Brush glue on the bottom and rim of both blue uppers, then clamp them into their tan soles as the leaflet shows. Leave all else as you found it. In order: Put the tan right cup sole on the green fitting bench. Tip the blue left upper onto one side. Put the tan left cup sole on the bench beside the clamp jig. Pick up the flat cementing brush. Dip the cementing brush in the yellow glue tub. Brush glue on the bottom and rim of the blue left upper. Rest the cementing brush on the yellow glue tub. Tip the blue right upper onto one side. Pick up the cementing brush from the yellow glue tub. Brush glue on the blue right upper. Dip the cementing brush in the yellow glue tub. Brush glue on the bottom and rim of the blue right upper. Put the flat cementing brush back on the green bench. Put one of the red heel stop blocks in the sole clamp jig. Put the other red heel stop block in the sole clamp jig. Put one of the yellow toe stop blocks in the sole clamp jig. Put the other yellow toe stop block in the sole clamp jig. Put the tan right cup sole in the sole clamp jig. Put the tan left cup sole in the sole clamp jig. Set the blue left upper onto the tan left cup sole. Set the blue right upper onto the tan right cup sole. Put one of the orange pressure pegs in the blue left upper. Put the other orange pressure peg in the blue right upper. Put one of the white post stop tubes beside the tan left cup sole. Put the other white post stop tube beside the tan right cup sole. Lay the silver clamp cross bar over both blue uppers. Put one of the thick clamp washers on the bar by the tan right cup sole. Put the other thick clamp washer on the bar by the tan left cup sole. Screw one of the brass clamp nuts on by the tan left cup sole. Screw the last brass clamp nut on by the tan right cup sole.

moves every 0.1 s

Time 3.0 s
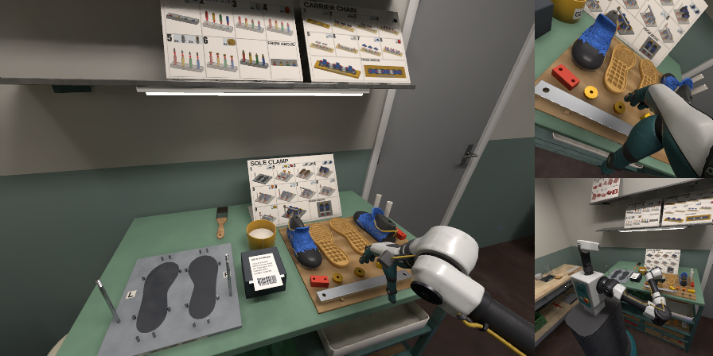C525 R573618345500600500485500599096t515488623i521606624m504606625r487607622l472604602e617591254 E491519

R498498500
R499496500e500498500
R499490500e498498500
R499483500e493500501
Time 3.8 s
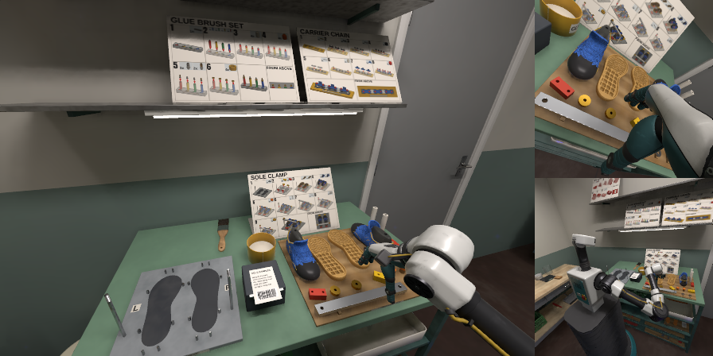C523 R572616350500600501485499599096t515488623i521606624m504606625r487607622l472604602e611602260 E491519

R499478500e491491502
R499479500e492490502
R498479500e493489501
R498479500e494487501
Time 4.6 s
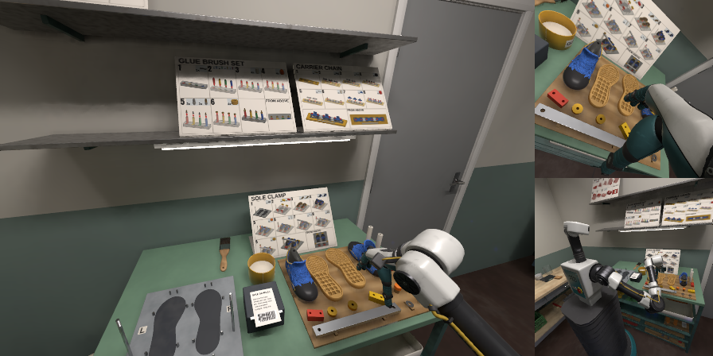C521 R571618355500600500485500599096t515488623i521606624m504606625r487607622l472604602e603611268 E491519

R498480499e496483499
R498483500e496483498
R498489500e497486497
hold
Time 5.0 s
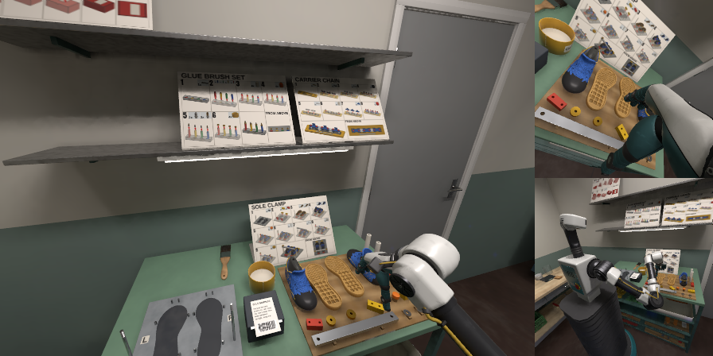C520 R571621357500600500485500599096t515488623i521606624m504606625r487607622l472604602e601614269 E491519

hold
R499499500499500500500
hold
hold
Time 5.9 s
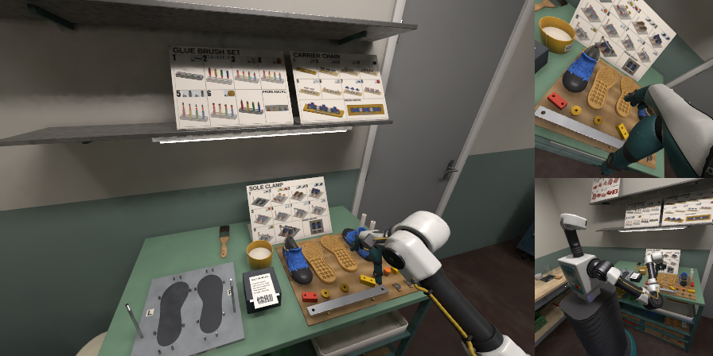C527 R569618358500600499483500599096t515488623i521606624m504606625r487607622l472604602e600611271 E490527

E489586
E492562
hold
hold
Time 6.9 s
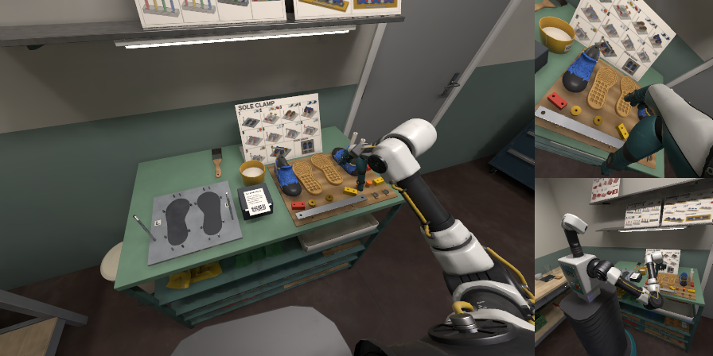C546 R564612363500600499479500598096t515488623i521606624m504606625r487607622l472604602e598604277 E488545

E532499
E563497
E595496
E623495
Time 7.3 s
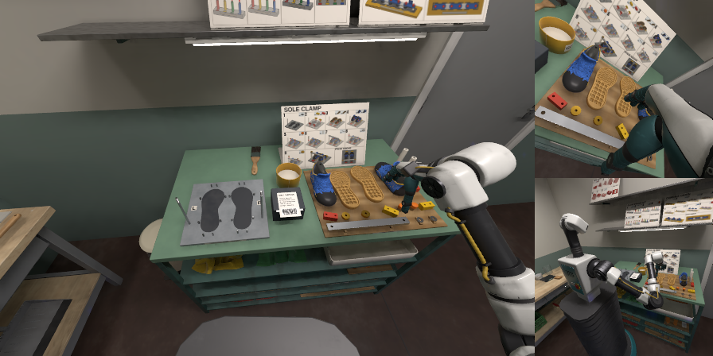C545 R598612339500600500508500600096t515488623i521606624m504606625r487607622l472604602e607605247 E504544

E642494
E651494
E648494
E635495
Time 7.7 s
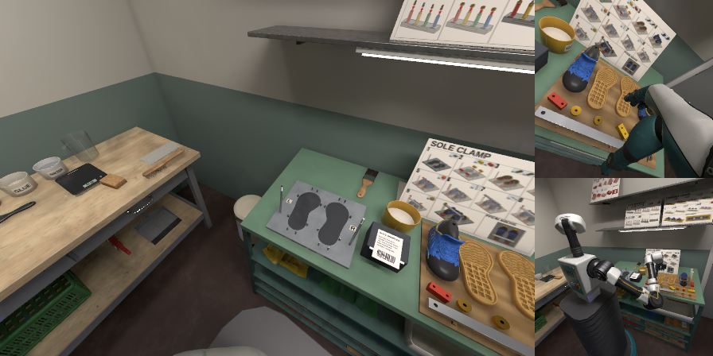C543 R643612257500600500566500575096t515488623i521606624m504606625r487607622l472604602e595605178 E541543

E613495
E582497
E548498
hold
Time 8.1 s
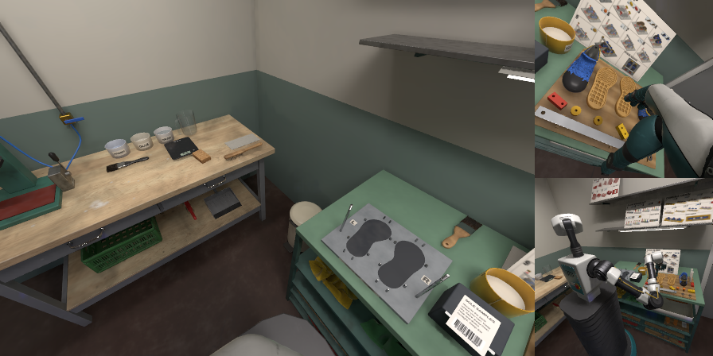C542 R643613206500600500588500548096t515488623i521606624m504606625r487607622l472604602e571606148 E561542

hold
hold
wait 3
E498500
E485501
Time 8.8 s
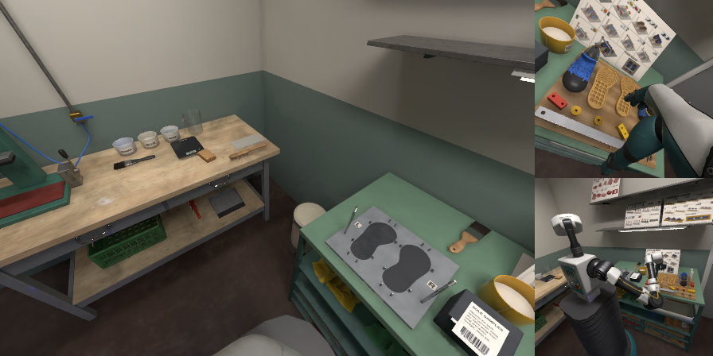C542 R643613204500600500588500547096t515488623i521606624m504606625r487607622l472604602e570606147 E562542

E461501
E430502
E400503
E374504
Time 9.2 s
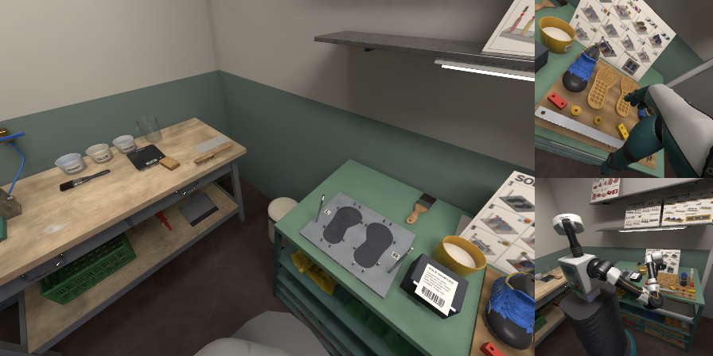C543 R645612240500600500574500567096t515488623i521606624m504606625r487607622l472604602e588605167 E548542

E355505
E342505
E338505
E343505
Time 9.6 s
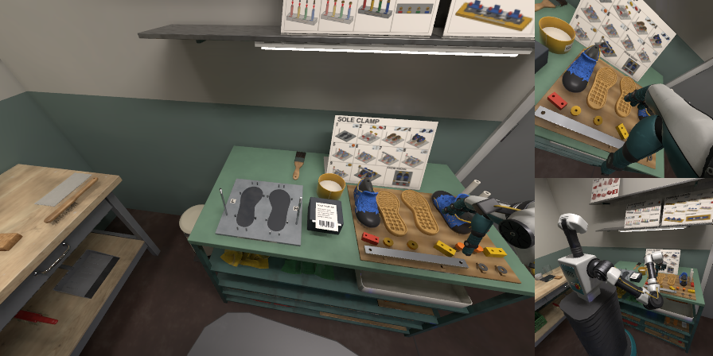C544 R608612328500600500517500598096t515488623i521606624m504606625r487607622l472604602e608605236 E510544

E356505
E376504
E403503
E434502
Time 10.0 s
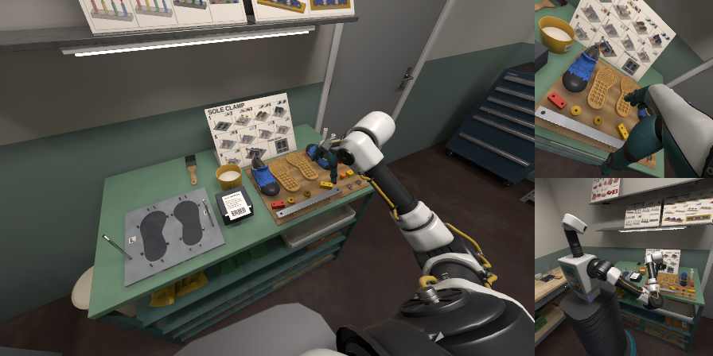C545 R537612373500600499461500592096t515488623i521606624m504606625r487607622l472604602e587604295 E477545

hold
hold
hold
hold
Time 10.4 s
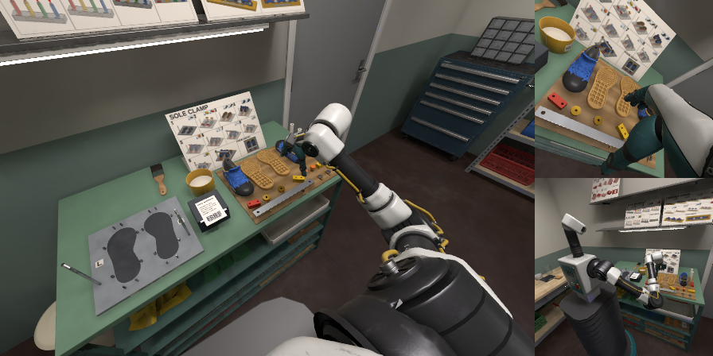C546 R519611377500600500450500587096t515488623i521606624m504606625r487607622l472604602e579604306 E470545

hold
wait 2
R505500501500505499500
R513503502500511499500
R522505504499517498500
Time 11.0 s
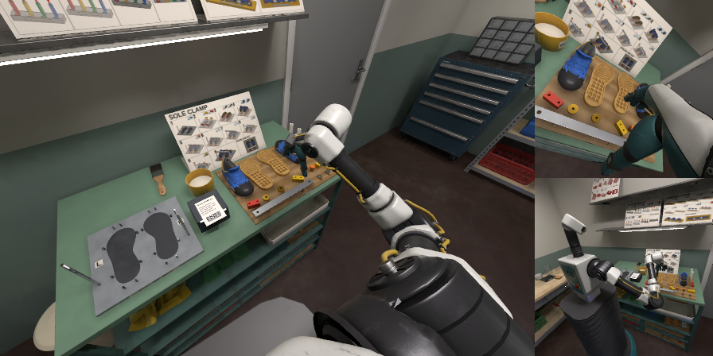C546 R522612377501600499456501590096t515488623i521606624m504606625r487607622l472604602e580604305 E470545

R530507506499522497500
R538509508499529497500
R544510509499534498500
R548511509499536498500
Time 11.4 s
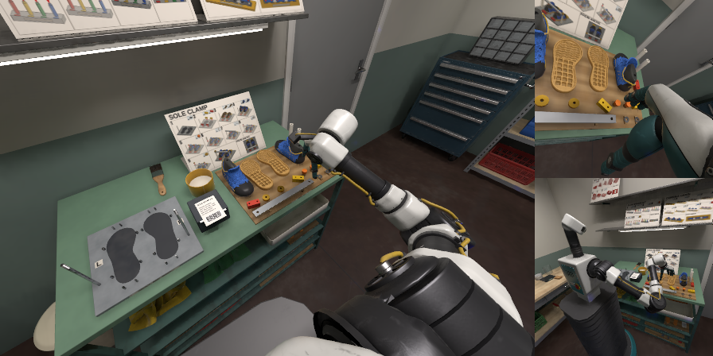C546 R537616381503600497494504600096t515488623i521606624m504606625r487607622l472604602e588598302 E470545

R551512509500536498500
R551512508500536498500
R552512508500537498500
R552513507500538498500
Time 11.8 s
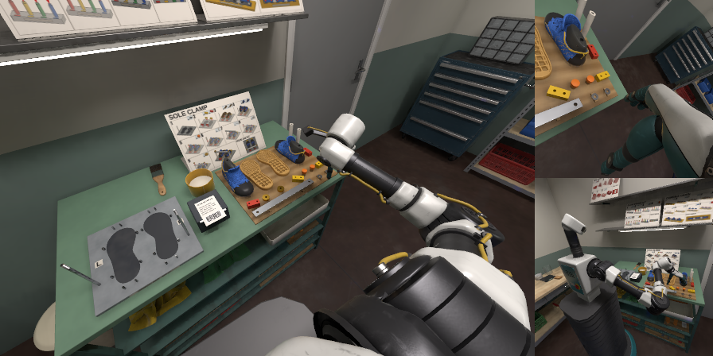C546 R559622385503600495546504589096t515488623i521606624m504606625r487607622l472604602e593593301 E470545

R552514507501538498500
R553514507501537498500
R553513506502537499500
R552512506503536499500
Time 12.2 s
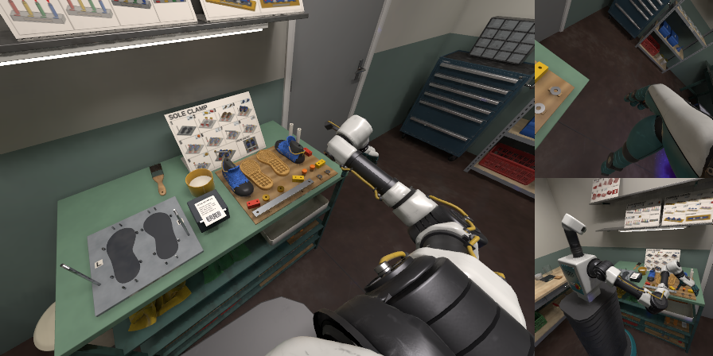C546 R581628388501600495585501553096t515488623i521606624m504606625r487607622l472604602e589597302 E470545

R549511505503535500500
R543510503503530500500
R535509501502525500500
R526506500502519499500
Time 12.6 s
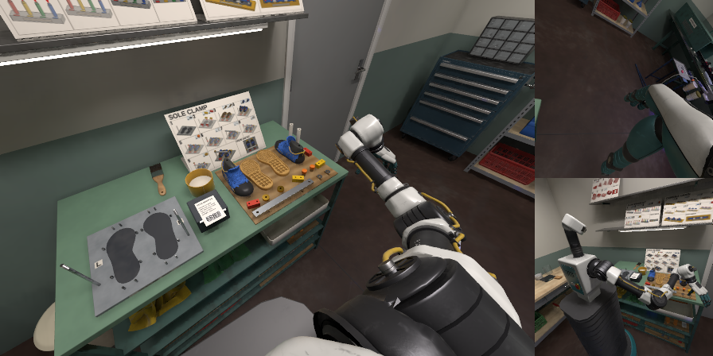C546 R600633390500600499599500511096t515488623i521606624m504606625r487607622l472604602e583598307 E470545

R516504499502513499500
R508501499501506500500
R502499499500502500500
hold
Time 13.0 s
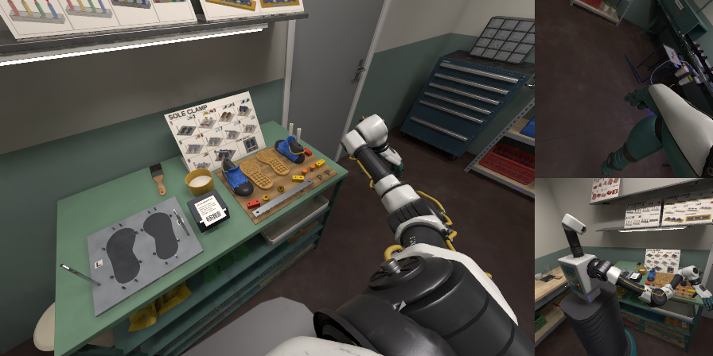C546 R605634390500600500600500499096t515488623i521606624m504606625r487607622l472604602e581598309 E470545

hold
hold
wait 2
R499497498
R499496498
